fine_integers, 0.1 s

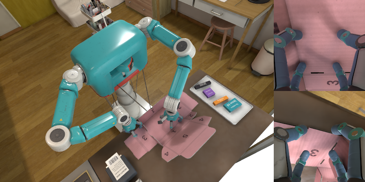R 377 -184 798, 14 13 -98, 42 89 18, 57, tips 0 -36 123, 36 0 123, 0 35 123, -36 0 123. L 487 21 775, 1 1 -100, -75 -66 -1, 80, tips 0 47 123, 45 0 123, 0 -47 123, -47 0 123. Base. Camera 741 -309 1739, -49 28 -82, 66 74 -14
37739,-18382,79760,6788,29479,2391,5718,0,-3592,12323,3573,0,12346,0,3466,12319,-3588,0,12303,48687,2081,77469,-28525,12848,-91,8029,0,4673,12252,4519,0,12261,0,-4696,12312,-4688,0,12271,0,0,0

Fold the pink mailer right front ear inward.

36425,-16499,79955,10190,28063,2727,5786,0,-3572,12318,3561,0,12347,0,3533,12319,-3557,0,12301,48346,2459,75872,-28517,12850,-95,7996,0,4678,12234,4865,0,12361,0,-4703,12349,-5896,0,12351,15,3,-5
